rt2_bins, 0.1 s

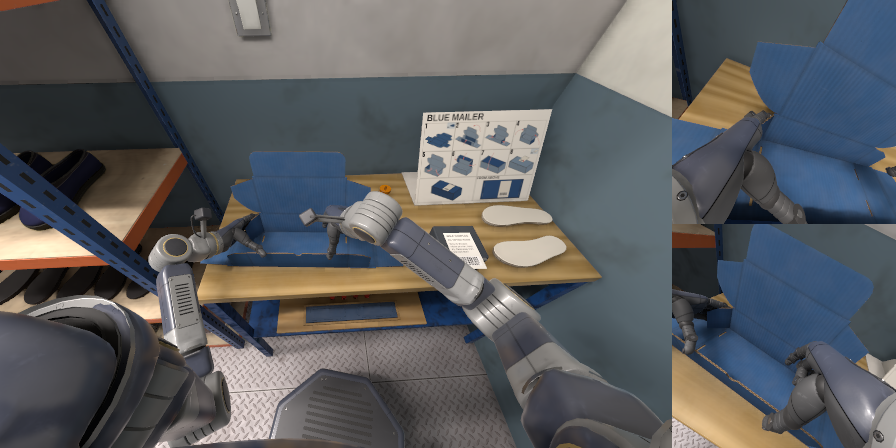R 444 94 117, -8 25 -96, 95 32 1, 57, tips 15 -2 124, 15 96 126, 6 44 74, -10 40 66, -22 39 60. L 467 279 56, 26 -82 -51, -89 -41 21, 96, tips 18 37 106, 21 -130 107, 4 -131 108, -13 -131 104, -30 -123 86. Base. Camera 106 14 588, 63 11 -77, 17 -99 0

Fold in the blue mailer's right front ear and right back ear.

0 131 111 127 137 131 125 103 128 128 128 128 128 128 128 128 128 128 128 128 128 128 128 128 128 128 128 128 128 0 127 128 128 128 128 128 128 128 128 128 128 128 128 128 128 128 128 128
